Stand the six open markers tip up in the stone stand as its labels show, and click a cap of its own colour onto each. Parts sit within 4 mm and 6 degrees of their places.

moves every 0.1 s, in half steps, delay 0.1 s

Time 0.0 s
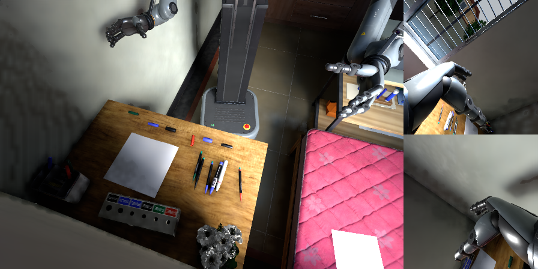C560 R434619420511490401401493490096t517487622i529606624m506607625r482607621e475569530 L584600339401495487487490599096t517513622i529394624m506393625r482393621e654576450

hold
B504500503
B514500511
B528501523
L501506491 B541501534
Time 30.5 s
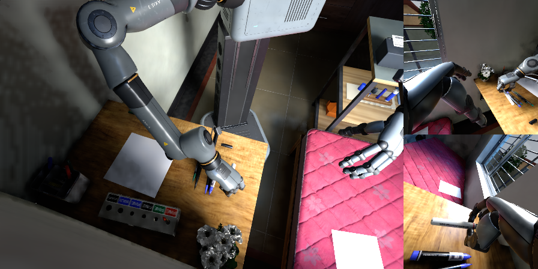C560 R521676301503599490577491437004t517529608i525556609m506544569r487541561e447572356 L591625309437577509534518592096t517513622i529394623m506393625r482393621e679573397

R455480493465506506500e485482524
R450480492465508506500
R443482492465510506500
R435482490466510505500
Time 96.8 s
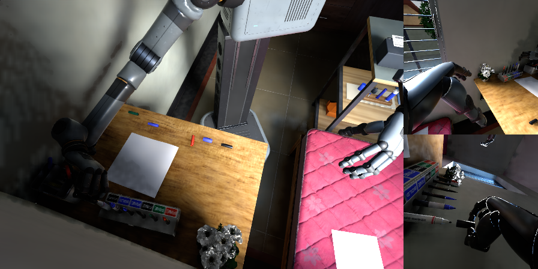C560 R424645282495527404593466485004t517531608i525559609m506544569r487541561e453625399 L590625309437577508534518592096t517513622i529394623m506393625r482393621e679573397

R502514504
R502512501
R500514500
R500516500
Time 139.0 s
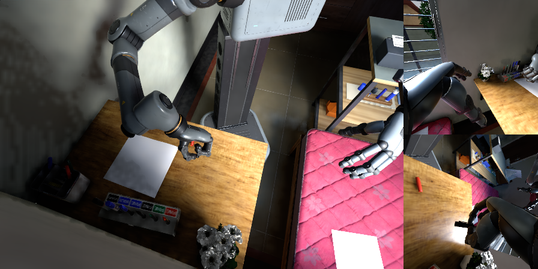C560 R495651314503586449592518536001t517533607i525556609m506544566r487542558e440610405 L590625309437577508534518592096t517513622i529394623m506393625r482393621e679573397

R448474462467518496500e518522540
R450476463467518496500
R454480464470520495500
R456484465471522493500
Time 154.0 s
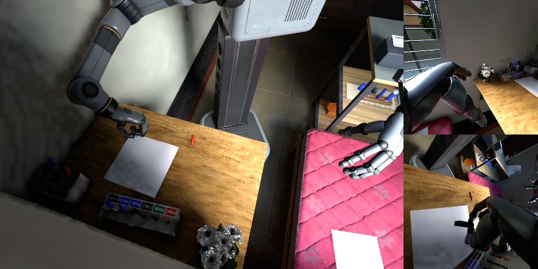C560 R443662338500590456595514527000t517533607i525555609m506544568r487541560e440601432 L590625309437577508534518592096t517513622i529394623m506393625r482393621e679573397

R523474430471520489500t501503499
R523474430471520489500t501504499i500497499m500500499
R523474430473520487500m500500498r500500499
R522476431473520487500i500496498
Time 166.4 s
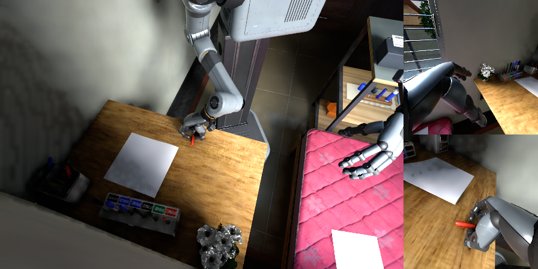C560 R489691355497596474408507538007t517530608i525562609m506544574r487540567e496634445 L590625309437577508534518592096t517513622i529394623m506393625r482393621e679573397

Ri500495500
hold
Rt500499500i500501500
Ri500500499r500500499
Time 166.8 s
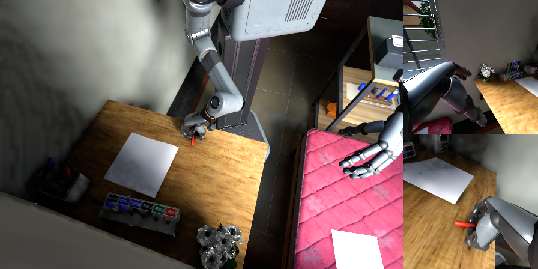C560 R490691355497596473408507538001t517533607i525556608m506544574r487540567e496634445 L591625309437577508534518592096t517513622i529394623m506393625r482393621e679573397

Rt500502499i500498499m500500497r500500497
hold
R502496501i500497500m500500497r500500497
R502488501t500502500m500500497r500500497
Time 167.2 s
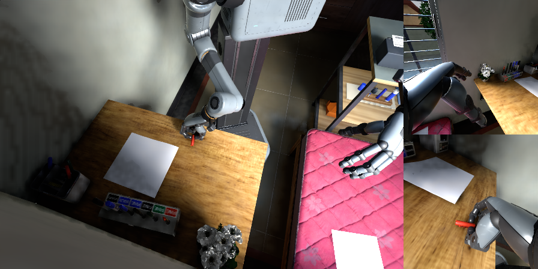C560 R490691355497596473408507538001t517533606i525556607m506544572r487540564e496634445 L591625309437577508534518592096t517513622i529394623m506393625r482393621e679573397

R500480500m500500497r500500497
R498474499i500499500m500500497r500500497
R498468496502494504500r500501498
R498466492502486511500r500501500
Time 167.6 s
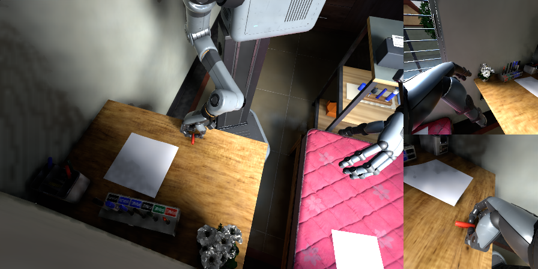C560 R490687355497596474408508538001t517532607i525555608m506544569r487540561e497634445 L590625309437577508534518592096t517513622i529394623m506393625r482393621e679573397

R497468486502478515500
R497470479503474518500e462502485
R494474475503472521500
R494476472502470523500
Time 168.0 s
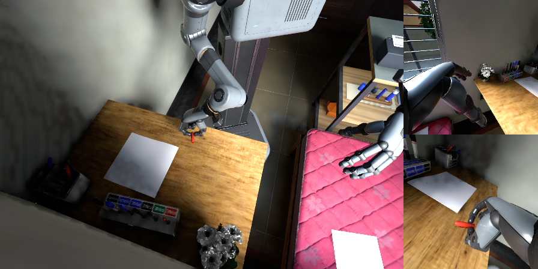C560 R489680352491596475403497524001t517532607i525556608m506544568r487541561e491634443 L591625309437577508534518592096t517513622i529394623m506393625r482393621e679573397

R494478472502472523500
R494480472502472523500e477502483
R493480470504472524500e489502491
R493480470504472524500e482502487
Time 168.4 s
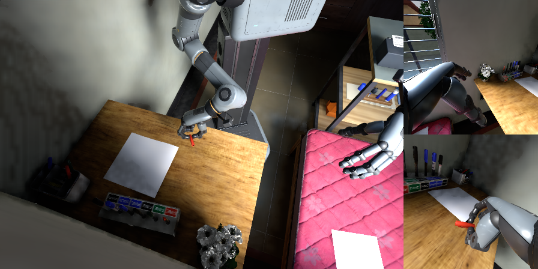C560 R487675346479594473402479502001t517532607i525556608m506544568r487541561e484635439 L590625309437577508534518592096t517513622i529394623m506393625r482393621e679573397

R493480467504472524500
R491482466504474524500
R492484464503474525500
R492482464503474525500
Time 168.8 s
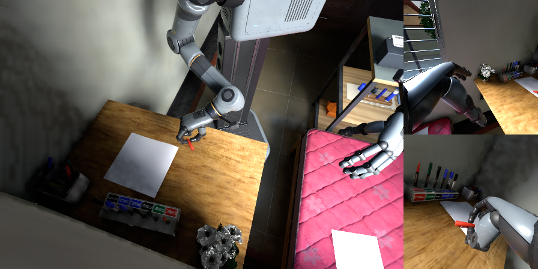C560 R485670338468590471410462481001t517532607i525556608m506544568r487541561e479635435 L590625309437577508534518592096t517513622i529394623m506393625r482393621e679573397

R492482464506474525500
R490482463507474526500
R491482461506476528500
R491482461506476528500
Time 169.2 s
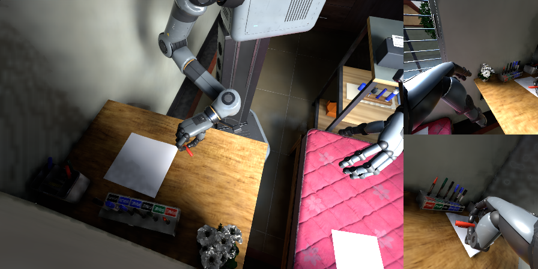C560 R484666330456584467425446463001t517532607i525556608m506544568r487541561e471634428 L591625309437577508534518592096t517513622i529394623m506393625r482393621e679573397

R491482461507476526500
R490482460507476526500e462486466
R491482459509478527500e463486465
R491480459509478527500
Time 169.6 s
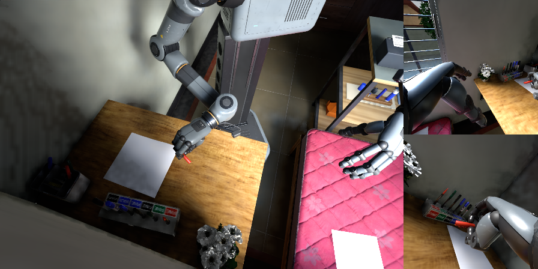C560 R481662321446575462445435448001t517533607i525556608m506544568r487541561e464632421 L591625309437577508534518592096t517513622i529394623m506393625r482393621e679573397

R491480459510478525500
R491480459512478526500
R491480459512476526500
R491480459512476526500
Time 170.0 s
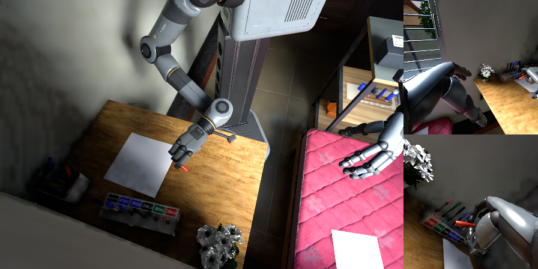C560 R479657312438566458469430435001t517533607i525556608m506544568r487541561e457629414 L590625309437577508534518592096t517513622i529394623m506393625r482393621e679573397

R491480459510478525500
R491480459510478525500
R491480459510476525500e464464470
R491478459510474525500
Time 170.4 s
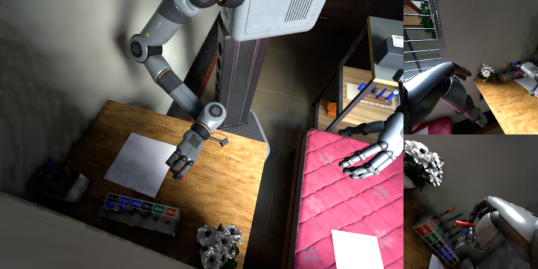C560 R477652302433556452496432426001t517533607i525556608m506544568r487541561e451624408 L590625309437577508534518592096t517513622i529394623m506393625r482393621e679573397

R490480460511474524500
R490480460511476524500
R490480460510474525500
R491482461508474524500
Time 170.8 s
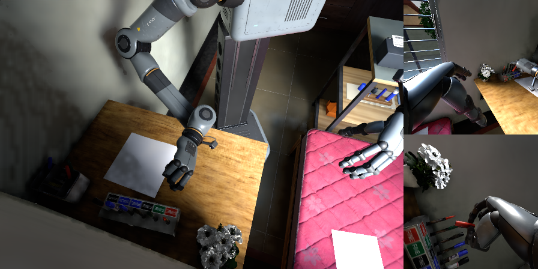C560 R475648293432547444522440423001t517533607i525556608m506544568r487541561e443615402 L590625309437577508534518592096t517513622i529394623m506393625r482393621e679573397

R491484461508474521500
R491484461509474523500
R490486463508472524500
R490488463507472523500t501503499i500498499m500500501e477444476
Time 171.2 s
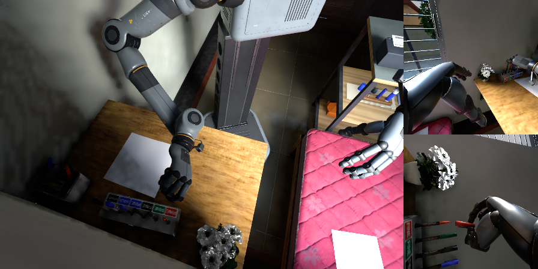C560 R474644284436539434548452426001t517533607i525556608m506544568r487541561e438605397 L590625309437577508534518592096t517513622i529394623m506393625r482393621e679573397

R490492463507472523500i500497499
R489496465508474521500t501504499m500500499r500500499
R490504470505480515500i500497499
R493510474502488508500i500497499m500501498r500501498
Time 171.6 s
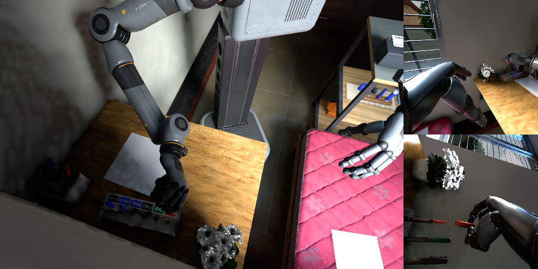C560 R472642275445532423569466436000t517533607i525555608m506544568r487541561e434595392 L590625309437577508534518592096t517513622i529394623m506393625r482393621e679573397

R498508485502494504500
R500502496t501503499i500498500r500500501
Rm500499501
Ri500498499m500499502
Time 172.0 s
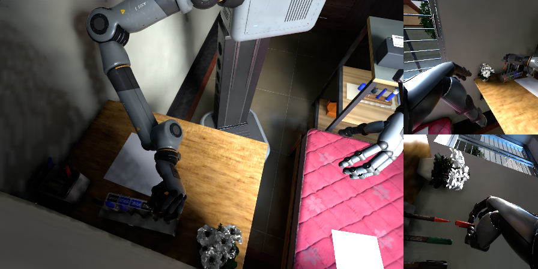C560 R472643271448530420574470440001t517533608i525555609m506545566r487542559e434594390 L590625309437577508534518592096t517513622i529394623m506393625r482393621e679573397

hold
hold
R502504501487500509500
R503506502476500516500
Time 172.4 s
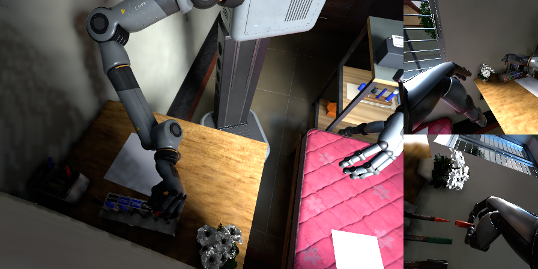C560 R471643272448531420574470440000t517533608i525555609m506544568r487542561e434594390 L590625309437577508534518592096t517513622i529394623m506393625r482393621e679573397

R503508502481500512500
R502508501
R503508499
R502510501
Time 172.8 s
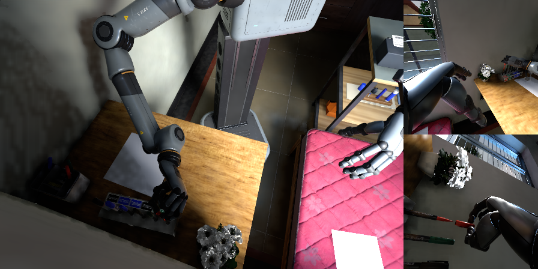C560 R472644272446517418576469444000t517533608i525555609m506544568r487542561e436600390 L590625309437577508534518592096t517513622i529394623m506393625r482393621e679573397

R500512500
R500516500
R500520500
R500522500
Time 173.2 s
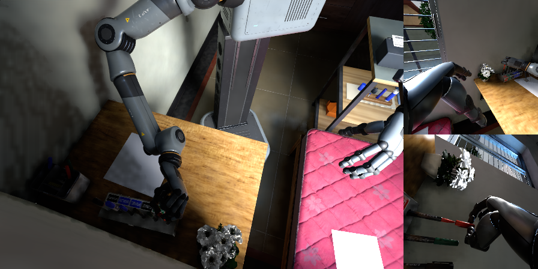C560 R472647272446517417576469444000t517533608i525555609m506544568r487542561e437601390 L590625309437577508534518592096t517513622i529394623m506393625r482393621e679573397

R500524500
R502524501
R500518500
R500512500
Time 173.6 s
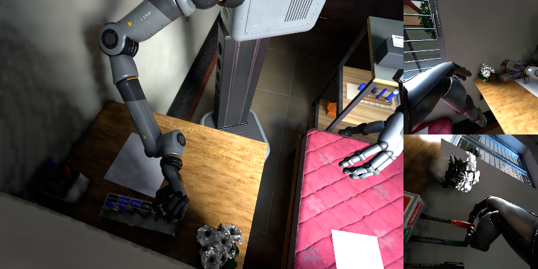C560 R472652272446517418576469444000t517533608i525555609m506544568r487542561e439604389 L590625309437577508534518592096t517513622i529394623m506393625r482393621e679573397

R499506502
hold
hold
hold
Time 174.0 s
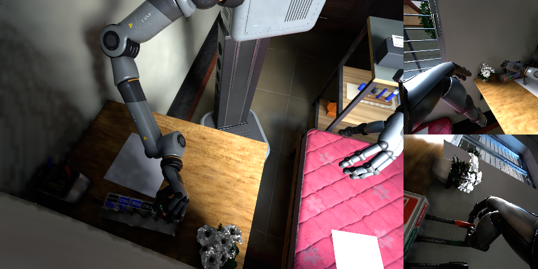C560 R472654272446517417576469444000t517533608i525555609m506544568r487542561e439605389 L590625309437577508534518592096t517513622i529394623m506393625r482393621e679573397

R500502500t500502499i500499500
Rt501500500i500499500
R500500500t500499500i500501500
R500496500t500498500i500502500
R500490500t500497500i500503500
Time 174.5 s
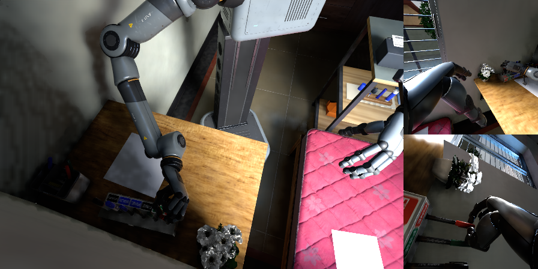C560 R472654272446517418576469444001t517532608i525555609m506544568r487542561e439605389 L591625309437577508534518592096t517513622i529394623m506393625r482393621e679573397

R500482500t500497500i500503500
R501474498t500497500i500506500m500500503r500499502
R506470494t500499500m500500504r500499504
R517480487m500500505r500499505
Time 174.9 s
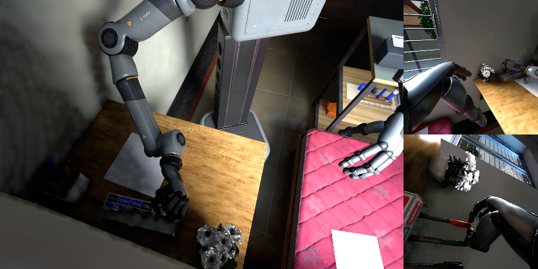C560 R472651272446517418576469444006t517529608i525559609m506544569r487541561e438603390 L590625309437577508534518592096t517513622i529394623m506393625r482393621e679573397

R525494483t500501500
R517508487m500500502r500500502
R505516496m500500501r500500501
R502522501m500500501
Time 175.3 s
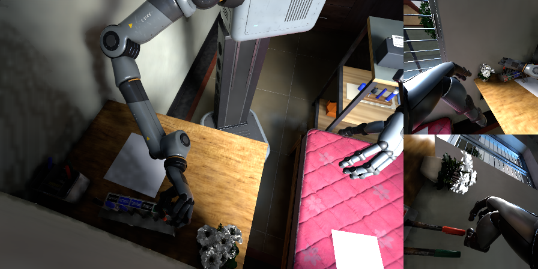C560 R476649269446517418576469443008t517529608i525563609m506544574r487540566e440606388 L591625309437577508534518592096t517513622i529394623m506393625r482393621e679573397

R499528502t501500500
R499532502t503499500
R499534502
R498532499
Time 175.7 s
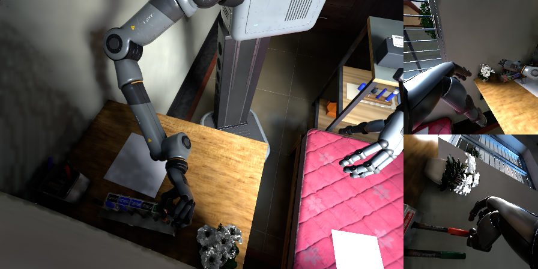C560 R476651269446516417577469444005t512532607i525563609m506544575r487540566e441608387 L591625310437577508534518592096t517513622i529394623m506393625r482393621e679573397

Rt507497502
Rt510496502
Rt511496502
Rt513495502
Rt514495503
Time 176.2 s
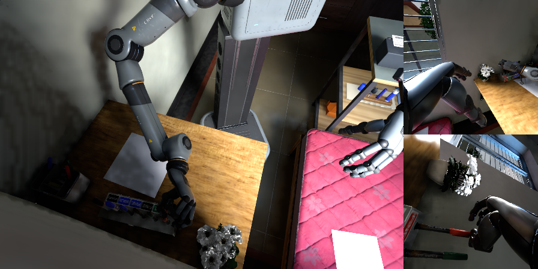C560 R477652269446516418577469444005t509532606i525563609m506544575r487540566e442608387 L591625310437577508534518592096t517513622i529394623m506393625r482393621e679573397

R494524501t515495503
R493514500t515496503
R491502499t515496502
R491496499t514496501e491484499
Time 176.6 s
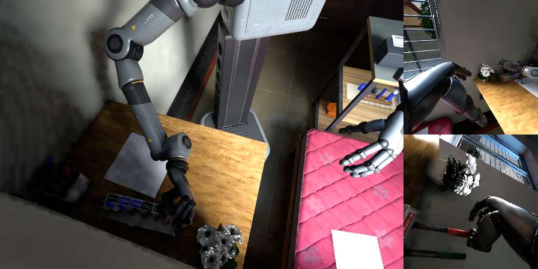C560 R476651269446516418577469444006t513530607i525563609m506544575r487540566e441607387 L591625310437577508534518592096t517513622i529394623m506393625r482393621e679573397

R493490500
R498480503t508497501
R503470507t505494501i500503500
R514466523t502489501i501509500
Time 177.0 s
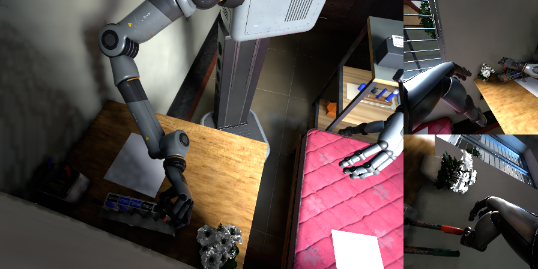C560 R475647269446517418577469443009t525528608i525563609m506544575r487540566e439604388 L591625309437577508534518592096t517513622i529394623m506393625r482393621e679573397

R523468543t493491499i501513500
R508474562t491493499
R487476572t492497499
R476478579
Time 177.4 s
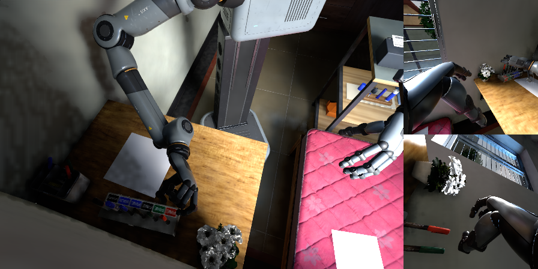C560 R478641278446517417577469444025t522517608i527575609m506544575r487540566e435598393 L591625309437577508534518592096t517513622i529394623m506393625r482393621e679573397

R473478580t498499500
R474476578t499500500e482412524
R477478573e489410510
R487488544
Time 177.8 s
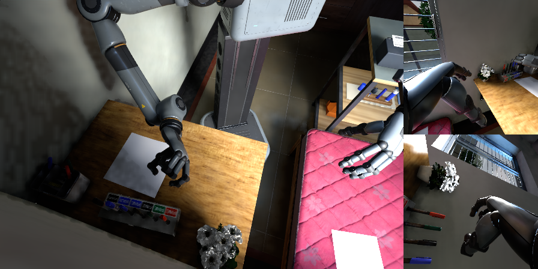C560 R472635295447517417577469444028t518516608i527576609m506544575r487540566e430581401 L590625309437577509534518592096t517513622i529394623m506393625r482393621e679573397

R497496512 L502500501
hold
hold
R499500502 L498500499
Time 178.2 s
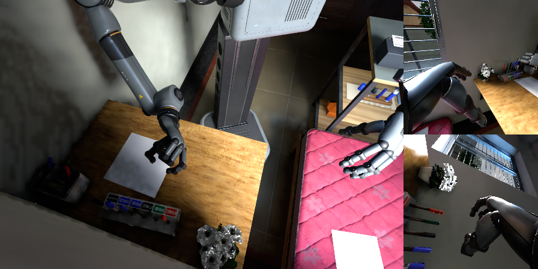C560 R471634300446517417577469444027t518516608i527576609m506544575r487540566e429574401 L591625309437577508534518592096t517513622i529394623m506393625r482393621e679573397

R498500503
R499500502
hold
hold
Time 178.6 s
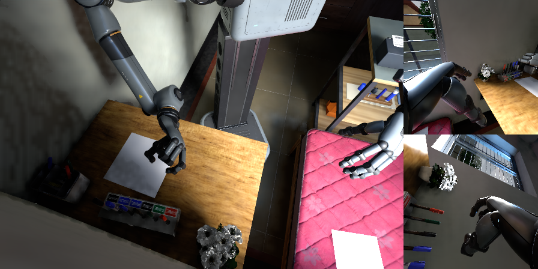C560 R471634301446517417577469444027t518516608i527576609m506544575r487540566e429573401 L590625309437577508534518592096t517513622i529394623m506393625r482393621e679573397

hold
hold
hold
hold
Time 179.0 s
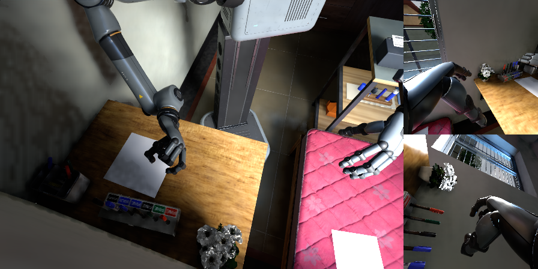C560 R471634301446517417577469444027t518516608i527576609m506544575r487540566e429574401 L590625309437577508534518592096t517513622i529394623m506393625r482393621e679573397

hold
hold
hold
hold
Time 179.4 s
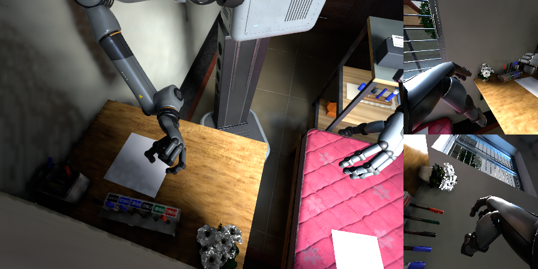C560 R471634301446517417577469444027t518516608i527576609m506544575r487540566e429574401 L590625309437577508534518592096t517513622i529394623m506393625r482393621e679573397

done
